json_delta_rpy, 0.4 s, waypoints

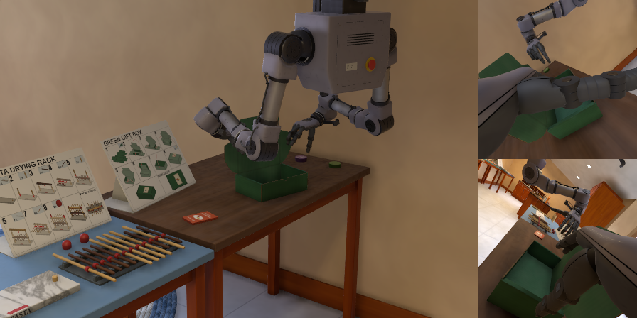R 395 -155 974, -3 44 -90, -5 90 44, 96, tips 15 -12 123, 26 105 124, 5 106 126, -11 40 66, -27 37 60. L 380 159 982, -6 -21 -98, -6 98 -21, 93, tips 115 2 63, 26 -106 124, 5 -106 126, -16 -107 122, -39 -101 104. Base. Camera -1662 1582 1707, 79 -55 -28, -57 -82 0

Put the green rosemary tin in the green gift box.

{"right": {"position": {"x": 2.3, "y": -24.6, "z": -59.2}, "rotation": {"roll": -2.8, "pitch": 4.4, "yaw": -21.8}, "grip": 0.96, "thumb": {"thumb_x": 0.0, "thumb_y": 3.6, "thumb_z": 1.7}, "index": {"index_x": 0.0, "index_y": -4.0, "index_z": 1.0}, "middle": {"middle_x": 0.0, "middle_y": -4.4, "middle_z": 0.0}, "ring": {"ring_x": 0.0, "ring_y": 0.0, "ring_z": -0.1}, "little": {"little_x": 0.4, "little_y": 0.3, "little_z": 0.7}}, "left": {"position": {"x": 0.0, "y": 0.0, "z": 0.1}, "grip": 0.96, "thumb": {"thumb_x": -0.1, "thumb_y": -0.9, "thumb_z": 0.3}, "index": {"index_x": -0.3, "index_y": -0.1, "index_z": 0.0}, "middle": {"middle_x": 0.0, "middle_y": -0.2, "middle_z": 0.0}, "ring": {"ring_x": -0.3, "ring_y": 0.9, "ring_z": -0.3}, "little": {"little_x": -0.1, "little_y": -0.3, "little_z": -0.3}}, "base": {"forward": 0.1, "left": 0.0, "turn_left": 0.0}}
